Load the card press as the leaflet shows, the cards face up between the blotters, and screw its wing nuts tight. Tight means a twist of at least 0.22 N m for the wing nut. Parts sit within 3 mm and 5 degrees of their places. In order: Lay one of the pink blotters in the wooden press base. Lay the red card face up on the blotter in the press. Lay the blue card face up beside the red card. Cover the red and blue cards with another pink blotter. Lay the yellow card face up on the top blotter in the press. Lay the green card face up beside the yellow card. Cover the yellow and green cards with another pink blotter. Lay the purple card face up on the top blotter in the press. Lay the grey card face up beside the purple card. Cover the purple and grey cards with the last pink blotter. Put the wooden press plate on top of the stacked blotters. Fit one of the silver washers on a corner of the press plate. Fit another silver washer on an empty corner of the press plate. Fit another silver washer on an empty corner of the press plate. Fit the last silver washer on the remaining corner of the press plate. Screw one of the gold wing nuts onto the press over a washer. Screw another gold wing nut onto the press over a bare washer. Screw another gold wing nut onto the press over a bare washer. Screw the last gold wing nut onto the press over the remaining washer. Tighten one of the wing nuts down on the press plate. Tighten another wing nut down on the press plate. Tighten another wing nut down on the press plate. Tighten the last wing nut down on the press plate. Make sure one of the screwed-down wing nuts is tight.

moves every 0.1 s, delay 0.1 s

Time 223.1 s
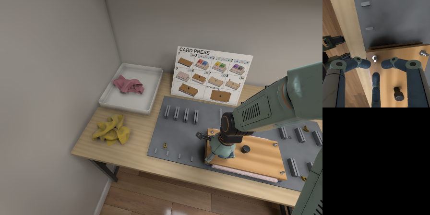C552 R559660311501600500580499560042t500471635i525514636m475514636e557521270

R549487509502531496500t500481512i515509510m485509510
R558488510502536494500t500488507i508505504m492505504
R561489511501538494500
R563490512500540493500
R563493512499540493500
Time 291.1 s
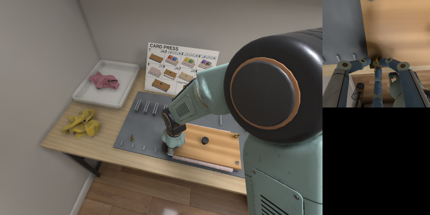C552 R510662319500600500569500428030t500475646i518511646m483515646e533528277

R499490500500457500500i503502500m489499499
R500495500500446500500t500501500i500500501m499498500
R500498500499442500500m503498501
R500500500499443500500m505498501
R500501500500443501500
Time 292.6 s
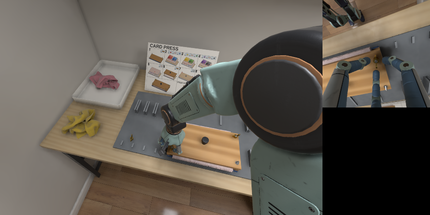C552 R509660320500600501432500573033t500476646i521512647m479512646e534526275

R500500500499443500500
R500500500500442500500
R500500500500442500500
R500500500500443500500
R500500500500442500500
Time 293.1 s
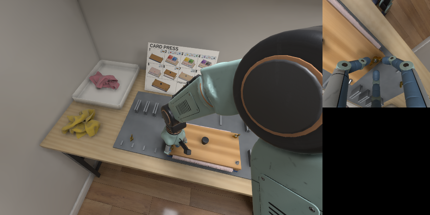C552 R509660320500600500401500485033t500476646i521512647m479512646e534526275

R500500500500442500500
R500500500499442500500
R500500500499442500500
R500500500500442500500
R500501500500444500500
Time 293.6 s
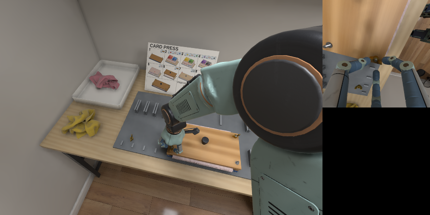C552 R509660320500600500467500406033t500476646i521512647m479512646e534526276

R500506500500461500500
R500512500500484501500
R500513500
R500510500
R501506500
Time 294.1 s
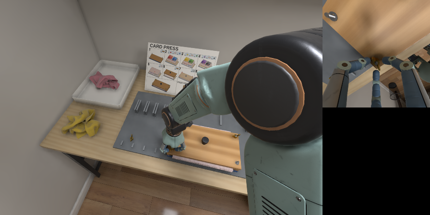C552 R509665319499600500512500401033t500476646i521512647m479512646e533529279

hold
R500500500
hold
Rt500503500i497498499m503499500
Rt500502500i496498499m503498499
Ri497499500m502499500
Rt500502500i496498499m504498499
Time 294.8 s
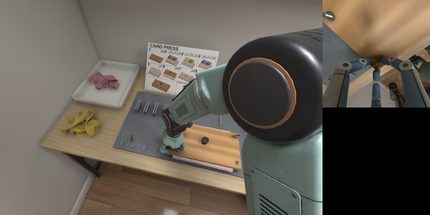C552 R510665320499600500512500401028t500478646i519511646m481511646e533529279

R500502500t500501500i500500501m501500500
R500503500t500503499i496497498m504498498
R500503500t500500501i501501501m499500501
Ri501501500
Rt500499501
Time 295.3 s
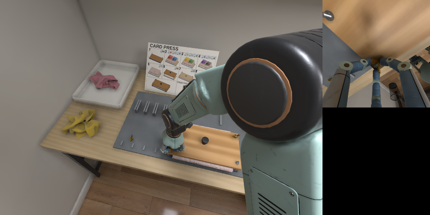C552 R510666320499600500512500401022t500480646i516509646m484510645e532530280

hold
Rt500499500
hold
R500501500t500498500
R500502500m500501500
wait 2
Rt500502500i498498500m503499500
R500502500t500504500i496498500m504498500
Rm504498500
Rt500504500i496498500m504498500
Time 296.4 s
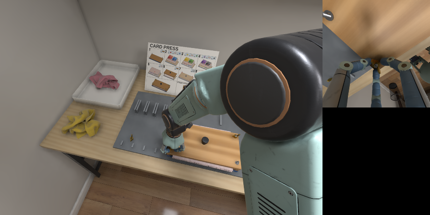C552 R509666320499600500512500401021t500481646i516509646m484509647e532530280

Rt500504500i496498500m504498500
Rt500504500i496498500m502499500
R500503500t500501499i498499499m503499499
R500503500t500506497i492495495m509495495
Rt500510494i486491491m515492491
R500502500t500512494i485490491m515492491
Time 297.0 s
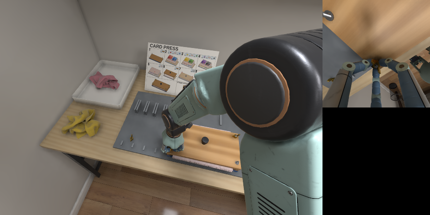C552 R509666320499600500512500401012t500485646i512508646m489505645e532530280

Rm512495493
hold
Ri487489492m512496494
hold
hold
R500501500500501500500
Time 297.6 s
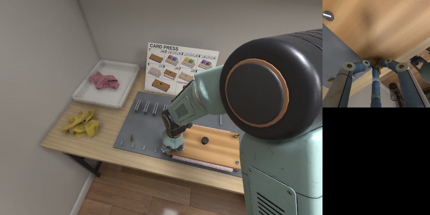C552 R509666320499600500512500401011t500485645i512508645m489505645e532530280

R500502500500516500500
R500502500499537500500
R501502499499551500500
R501503499500555500500
R501503499499554499500
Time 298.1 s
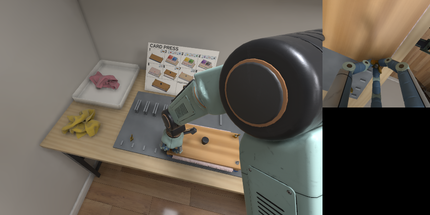C552 R509666320499600500465500406011t500486645i513507645m490506645e532530280

R501502498499555500500
R501502498499555500500
R501503498499555500500
R501503497499555500500
R500503497500555500500i486489491m510496495
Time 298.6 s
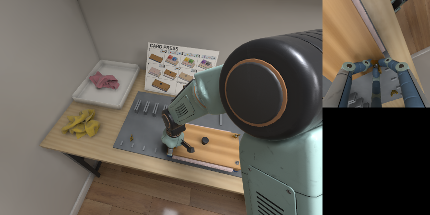C552 R509667320499600500401499489011t500486645i513507645m490506645e532530280

R500503497499555500500
R499503496499555500500
R499502496499555500500
R499502497500556500500
R498503497500555500500
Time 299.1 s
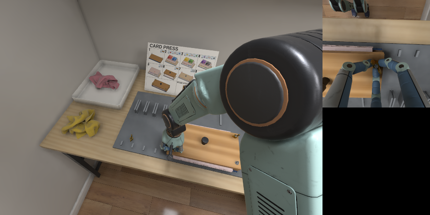C552 R510667320499600500439499579011t500486645i512507645m489506645e532530280

R498503497499555500500
R498503498499556500500
R497503498500556500500
R497503498500555500500
R497502499500554500500
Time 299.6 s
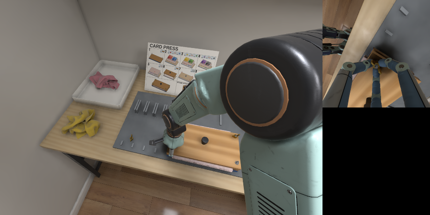C552 R510667320499600501535500594011t500486645i512508645m489507645e532530280

R497502499500555500500
R497503499500555500500
R498503500500554500500
R498502500499555500500
R498503500499555500500
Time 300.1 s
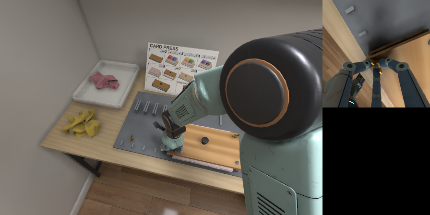C552 R510667320500600501596500529011t500486645i514507645m490507645e532530280

R498503501500555500500
R499502501500555500500
R499502501500555500500
R499502501500538500500
R500502501500517500500t501510495m508494495
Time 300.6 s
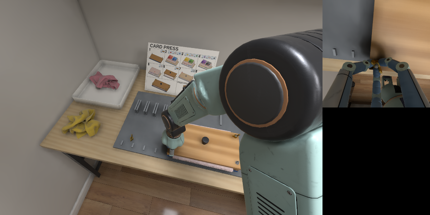C552 R510667320500600500570500429011t500486645i514507645m491507645e532530280

hold
hold
R500500500t501506497i490493495m505496497
R500501500t500502499i497498499m501499499
R500502501t500499500i501501500m499501500
Rt500497500i503502500m497502500
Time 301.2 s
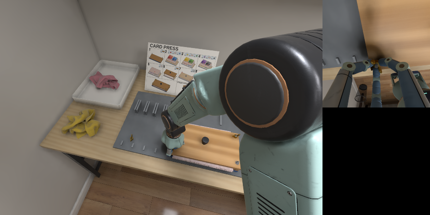C552 R509667319500600500565500424012t500485645i514507645m490507645e532530280

Rt500493500i506503500m493504500
Rt500488501i510505501m488506501
Rt500487502i511506502m487507502
Rt500488502i510506502m488506502
Ri508505502m490505502
